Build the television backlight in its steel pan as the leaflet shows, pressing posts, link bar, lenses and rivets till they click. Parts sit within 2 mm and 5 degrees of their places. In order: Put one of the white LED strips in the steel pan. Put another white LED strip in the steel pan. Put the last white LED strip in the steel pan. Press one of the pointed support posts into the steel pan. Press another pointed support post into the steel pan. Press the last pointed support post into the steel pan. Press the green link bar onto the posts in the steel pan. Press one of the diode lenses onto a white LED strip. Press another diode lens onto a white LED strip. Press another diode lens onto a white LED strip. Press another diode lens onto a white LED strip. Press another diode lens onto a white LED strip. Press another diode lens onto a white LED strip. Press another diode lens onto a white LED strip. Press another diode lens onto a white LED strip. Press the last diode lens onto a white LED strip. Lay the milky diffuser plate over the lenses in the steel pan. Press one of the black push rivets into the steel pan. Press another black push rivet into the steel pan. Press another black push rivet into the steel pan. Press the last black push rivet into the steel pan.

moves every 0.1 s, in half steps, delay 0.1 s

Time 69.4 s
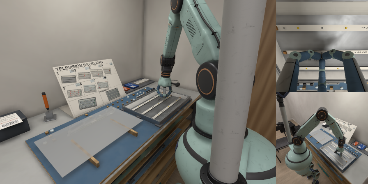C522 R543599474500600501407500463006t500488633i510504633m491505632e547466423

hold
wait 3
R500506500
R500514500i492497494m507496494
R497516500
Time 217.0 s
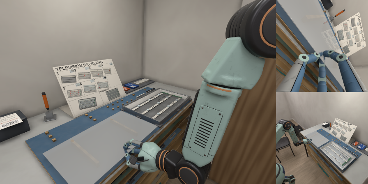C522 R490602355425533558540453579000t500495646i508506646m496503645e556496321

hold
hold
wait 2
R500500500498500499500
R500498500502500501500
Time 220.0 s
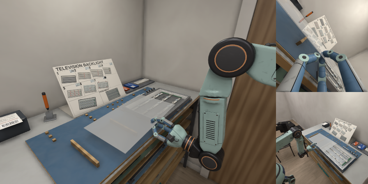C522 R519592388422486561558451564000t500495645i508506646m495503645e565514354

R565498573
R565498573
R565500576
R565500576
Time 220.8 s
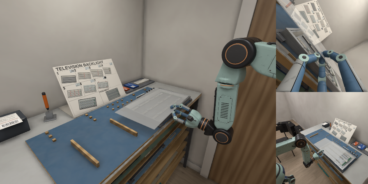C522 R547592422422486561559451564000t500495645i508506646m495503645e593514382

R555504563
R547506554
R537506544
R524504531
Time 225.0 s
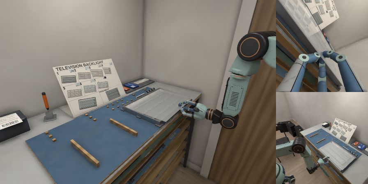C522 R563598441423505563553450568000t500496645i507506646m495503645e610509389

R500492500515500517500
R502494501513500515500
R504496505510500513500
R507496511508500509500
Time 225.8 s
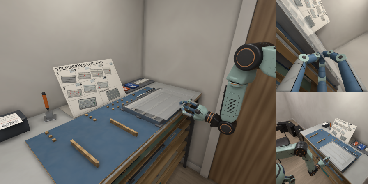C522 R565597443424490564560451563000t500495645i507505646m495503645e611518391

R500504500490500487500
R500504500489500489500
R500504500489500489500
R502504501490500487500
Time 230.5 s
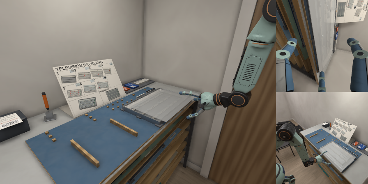C522 R573589435439546565506421561142t500418646i571541646m429541646e613476373

R512482471509486456500t500501500
R513484470507484455500
R513490467506482456500
R515492464505480458500
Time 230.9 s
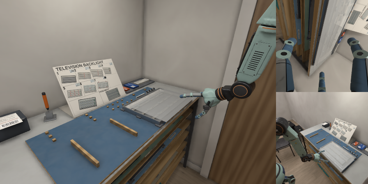C522 R576585429450560563473420554142t500418646i571541646m429541646e612465363

R516494459502478458500
R517494458499478459500
R516498457498476460500
R514500453495472461500
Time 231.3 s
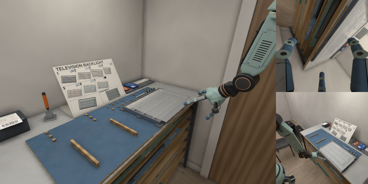C522 R580584420462572558441433545142t500418646i571541646m429541646e613458354

R515502451493472464500
R515504448491472465500
R513506447491470465500
R512504446487466467500
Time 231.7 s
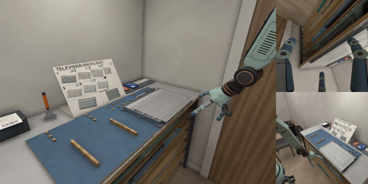C522 R583585409473584547416455532142t500418646i571541646m429541646e614453347

R511506443486466469500
R511506443485466471500
R507506442482464474500
R507506442481464475500
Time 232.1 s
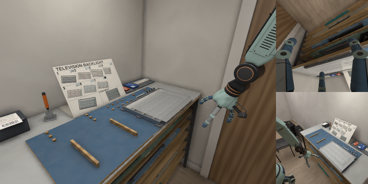C522 R586587396483593533403478511142t500418646i571541646m429541646e614450341

R505506441479462478500
R504506440478462480500
R501504440477462484500
R500502444477464487500
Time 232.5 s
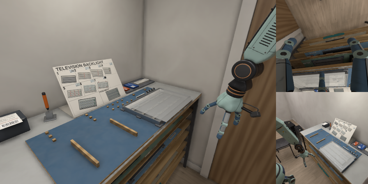C522 R588588382493598516401495485142t500418646i571541646m429541646e613449339

R499500459482472491500
R499500472488482493500
R501502486494492495500
hold
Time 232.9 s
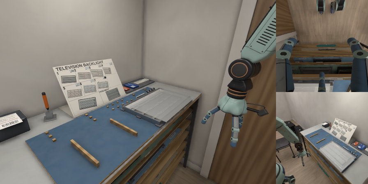C522 R588588372499600502407500464142t500418646i571541646m429541646e612449337

R500500500
R500500500499500502500
hold
R500500500
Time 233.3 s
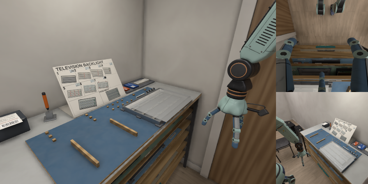C522 R588588372499600501407500463142t500418646i571541646m429541646e612449338

B501500500
B505497500
B514493500
B524488500
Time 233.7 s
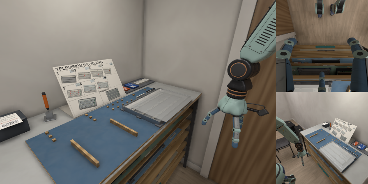C522 R588588372499600501407499463142t500418646i571541646m429541646e611449340

B533483499
B540478499
B547475499
B552473499
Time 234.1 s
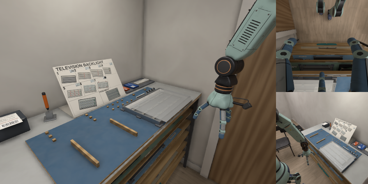C522 R582588386499600501407499463142t500418646i571541646m429541646e605449352

B557470499
B558470499
B559469499
B556470500
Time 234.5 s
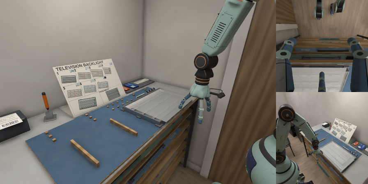C522 R571588411499600501407499463142t500418646i571541646m429541646e594449378

B553472500
B549474499
B543478499
B535482499
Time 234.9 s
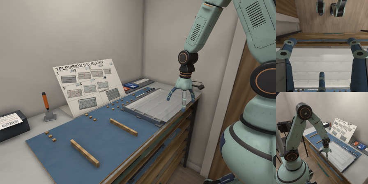C522 R560588436499600500407499464142t500418646i571541646m429541646e583449402

B526486500
B517491500
B508496500
hold
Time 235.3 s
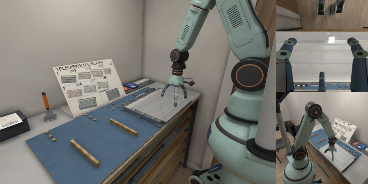C522 R554589449499600500407499464142t500418646i571541646m429541646e577449415

hold
hold
hold
hold
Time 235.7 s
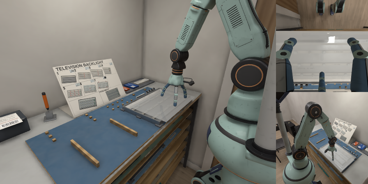C522 R554588449499600501407499464142t500418646i571541646m429541646e577449415

hold
hold
R507514501
R513528503498500499500
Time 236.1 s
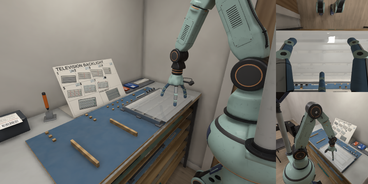C522 R554589449499600501407499464142t500418646i571541646m429541646e577450416

R515536504
R513536503500500497500
R507530501
R500520500
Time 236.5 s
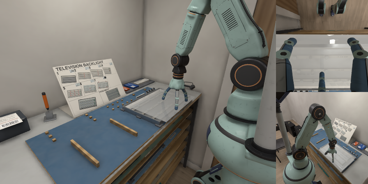C522 R557596450500600500407500464142t500418646i571541646m429541646e574453421

R496512499
R490510497m501500501
R487510497t500501501m502500501
R484510498
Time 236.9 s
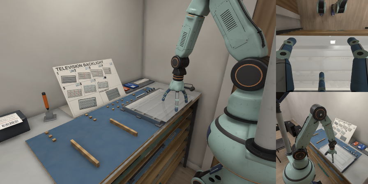C522 R556597450500600500407500464142t500417646i572540646m428540646e573454422

R485510496i499501500m502501501
R485510496
R485510496t500503501i498502500m503502501
R485510496
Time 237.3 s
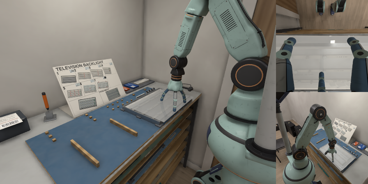C522 R553597449500600501407500464142t500417646i572540646m428540646e572454422

R490510497497498498500i498502501
Rm504502501
Rt500503502m504502501
hold
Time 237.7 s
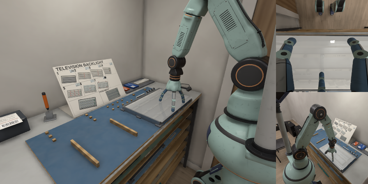C522 R552597449500600500407500464142t500417646i571541647m428540646e571454421

hold
R500510503t500503501m504503501
R502510504i498502500
R504510505500496500500t500503501
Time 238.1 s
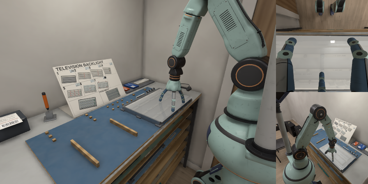C522 R552597449500600500407500464142t500418647i571541647m428541646e571454421

R504510508
R502510507i498499501m504500501
R501510506497496500500t500501500i497497502
R498510503m503498502
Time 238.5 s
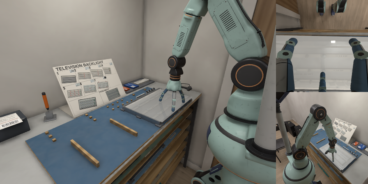C522 R553597450501600501407501463142t500420648i572545645m430544646e571454422

R496510499i497496503m502497502
R494510495t500501500i496495502
R494510495t500501500i496495502
R495510496m503499501
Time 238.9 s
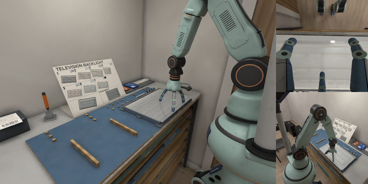C522 R552597450500600500408500462142t500417646i571542647m429541647e571455422

Rt500503501
R500510500i497497502
R500510503t500504502
R500510503m504501501
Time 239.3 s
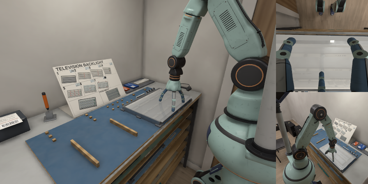C522 R552597449500600500408500462142t500416646i571541647m429540647e571455422

Rt500505502
Ri496497502
Rm503501501
hold
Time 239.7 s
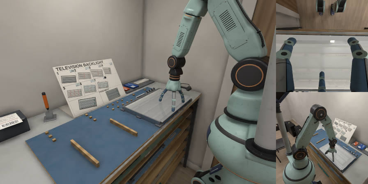C522 R552597450500600500407500462142t500417646i572541647m429541647e571455422

Ri495497502
Rt500505502
hold
Rm502500500
R495510504500500500500
R491510508502500501500
R487510510502500504500i494496502
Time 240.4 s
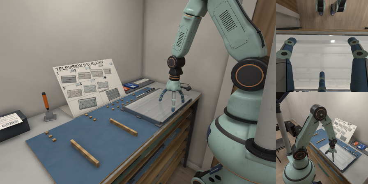C522 R552597450500600500407500462142t500417646i573541646m430541647e571455422

R486510512504500505500i493497502
R486510512i492498502
R483510512504500505500t500507503i491498503m499501500
R482510514i490499503
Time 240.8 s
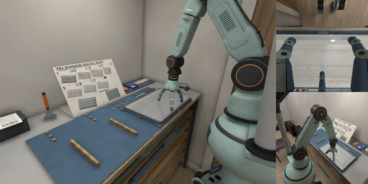C522 R550597452499600501407500463142t500416646i574540645m431541647e571455422

R482510514t500508503i489499504m498500500
R480510512
R480510512i488499504
R484510511502500507500t500505502i492499503
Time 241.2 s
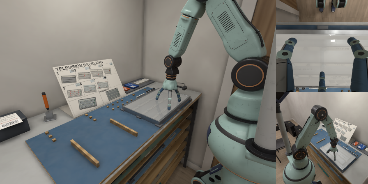C522 R546597454499600502407500463142t500419647i571540646m429541647e569456423

R484508511t500504501i494500502
hold
hold
R494506505i492501503
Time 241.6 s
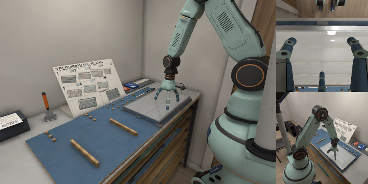C522 R545597455498600502407499463142t500417646i572540646m429541647e569457424

hold
Ri492501503
Rt500506502
Ri492501502
hold
Ri492501502
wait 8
Rt500505503
hold
hold
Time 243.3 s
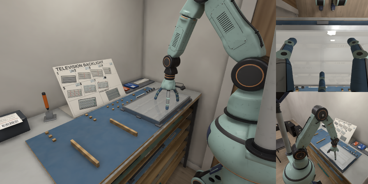C522 R545597456498600502407499463142t500418647i571541647m429541647e569457424

hold
R496504502t500506501
R496500502
R494494501t500505501
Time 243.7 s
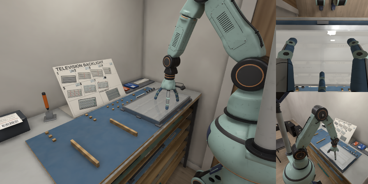C522 R545597456498600502407499463142t500420647i568542647m429541647e569457424

R497486500
R505482494500500500500t500501500i500499500
R514484488498500496500t500496499i505499499
R515490487i506499498
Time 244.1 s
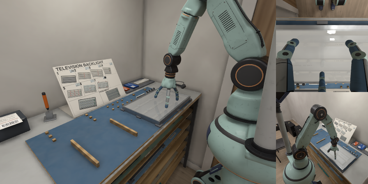C522 R545594455497600502407498463141t500423648i565541648m429541647e570455422

R513494490497500498500t500496499
Rt500498499i503500499
R501500498
hold
hold
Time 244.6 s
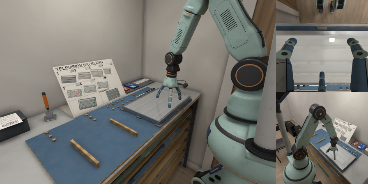C522 R547593453499600501407499463142t500418647i571541647m429541647e572454420

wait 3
R501508498502500501500
R504516498503500502500
R505520496503500502500
R504520495502500504500
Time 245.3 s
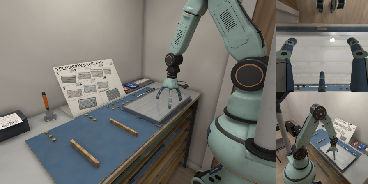C522 R548595453498600502407499463142t500418647i571541647m429541647e571454421

R503516500502500504500
R502508504
R498506503
R494506501
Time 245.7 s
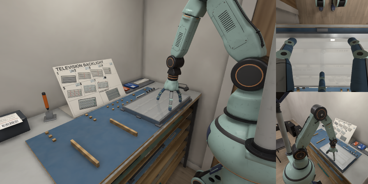C522 R548597453497600503407498463142t500418646i572542646m429541647e571455422

R493506499i498499501
R490506500
R489506504t500502501i497500501
R488506509
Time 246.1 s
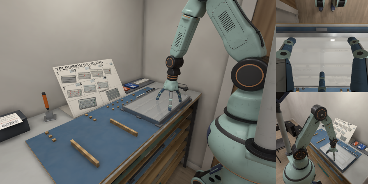C522 R547597453497600502407498463142t500416646i573539646m429541647e570456423

R489504511t500504502i495503501
R489504511t500505502
Rt500505502i494502502
Rt500506502i494501502
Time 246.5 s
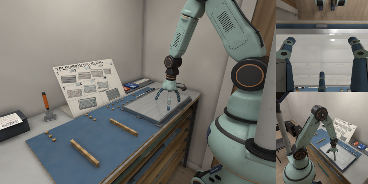C522 R546597454497600502407498463142t500415646i574541646m429541647e569456423

R495504504i493501502
Rt500506503
Rt500506503i493500503
Rt500507503
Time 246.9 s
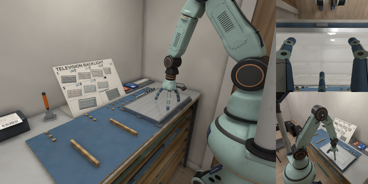C522 R546597454497600503407498463142t500416646i572542646m429541647e569456423

Ri493499503
Rt500507502
Rt500507502i493498502
R496504502
R496500502t500507502i492498502
R496492502t500507502i493498502
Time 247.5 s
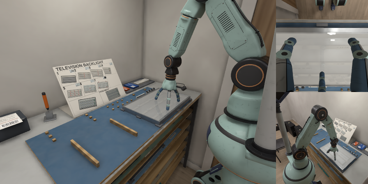C522 R546597455497600503407498463142t500418647i570542647m429541647e569456423

R499484502i495498502
R500480500t500500501i501499500
R500482500t500495499i505500499
R500490500t500495498
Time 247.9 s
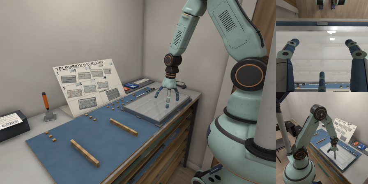C522 R545594455496600503407498463141t500423649i566540648m429541647e571454421

R500496500t500496498i504501499
hold
hold
hold
hold
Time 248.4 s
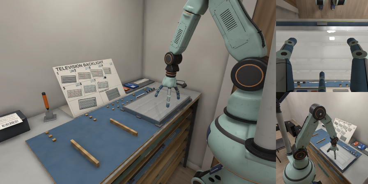C522 R545593455496600503407497463142t500418646i571541647m429541647e572454420

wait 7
R499494512t500506500i495497500m505497500
R496490522t500513500i490494500m510494500
R495492526t500512500
R495498529t500510500i492495499m509495499
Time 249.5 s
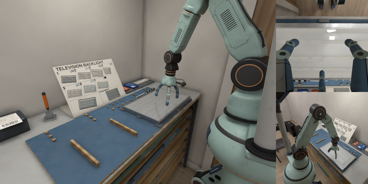C522 R544591459496600503407497463127t500429647i562536647m438536647e572454421

R496500528t500506500i492495499m509495499
R495500526t500505500i491495500m510494500
R496500525t500505500i490494500m510494500
R495502526t500506500i490494500m511494500
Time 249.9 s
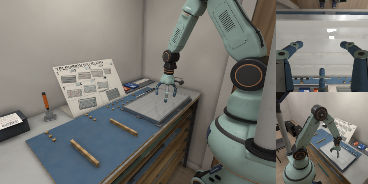C522 R544591464496600503407497463108t500436647i553531647m447531647e572455423

R495500529t500507500i490494500m510494500
R495500529500500497500t500508500i490494500m510494499
R493500532t500508500i490494496m510494495
R493500535t500508500i490494493m510494492
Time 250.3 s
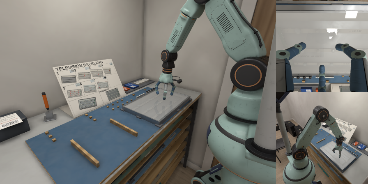C522 R542591470497600503407498463084t500445647i541524647m460523646e571457426

R496500532t500508500i489494488m512493488
R496500532t500510497i489494489m510494490
R494500534t500512492i490494493m509494494
R493502532500500500500t500512489i491495497m509495498
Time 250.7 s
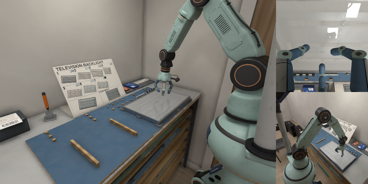C522 R541591479497600503407498463052t500458644i526515634m475515633e570461431

R493500532t500512489i495497499m505497500
R494500534t500510493i495497500m505498500
R494500534t500508497i496498500m503498500
R494500534t500506499
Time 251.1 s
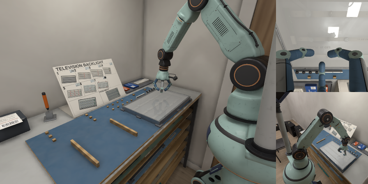C522 R540591485497600502407498463034t500471633i520512633m480511633e570463434

R496500532t500505500
R494500534498500499500t500505500i499499500
R494500534t500504499i498499499m502499499
R496502532t500506497i493496496m507496496
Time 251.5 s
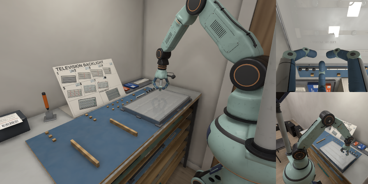C522 R538591493498600501407499463026t500478633i517510633m482510633e569467438

R496500532t500502499i497498499m503499499
R493500532t500501501i502501501m499501501
R493500532
R494502534
